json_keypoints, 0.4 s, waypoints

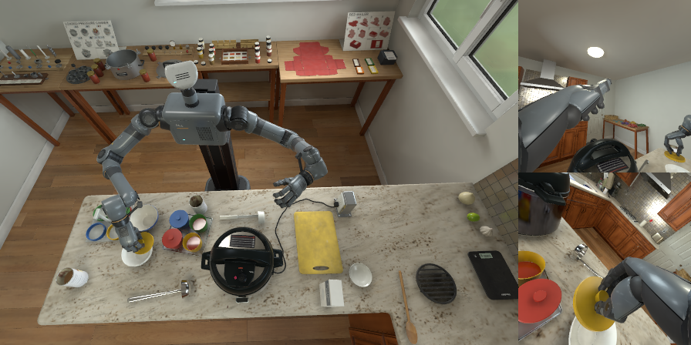R 651 -196 205, 1 0 -100, 93 36 1, 17, tips 17 29 123, 25 63 124, 6 61 125, -13 55 121. L 506 400 441, 31 -86 -41, -75 5 -66, 0, tips 67 -95 80, 27 -81 105, 6 -85 111, -16 -79 106. Base. Camera 899 373 1272, -51 -4 -86, -4 100 -1
{"right": {"points": [649.8, -195.4, 325.2, 633.9, -202.2, 205.0, 668.1, -189.2, 205.3], "thumb": [16.6, 29.0, 123.3], "index": [24.9, 62.7, 124.5], "middle": [5.6, 61.3, 125.1], "ring": [-13.3, 55.4, 121.0]}, "left": {"points": [468.3, 502.7, 490.7, 498.4, 400.5, 434.5, 513.3, 399.6, 447.8], "thumb": [67.2, -94.9, 79.7], "index": [27.2, -80.9, 105.1], "middle": [5.6, -84.8, 111.0], "ring": [-15.8, -79.0, 105.7]}, "base": [0.0, 0.0, 0.000]}

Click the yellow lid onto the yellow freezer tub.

{"right": {"points": [654.1, -66.9, 306.8, 645.0, -70.1, 186.7, 665.4, -62.8, 186.9], "thumb": [19.1, 47.4, 117.8], "index": [24.0, 51.3, 120.6], "middle": [5.6, 53.6, 122.1], "ring": [-13.5, 55.3, 121.1]}, "left": {"points": [468.2, 503.0, 490.6, 498.2, 400.7, 434.5, 513.2, 399.8, 447.8], "index": [27.2, -80.5, 104.3], "middle": [5.6, -84.7, 110.3], "ring": [-15.7, -78.4, 105.9]}}
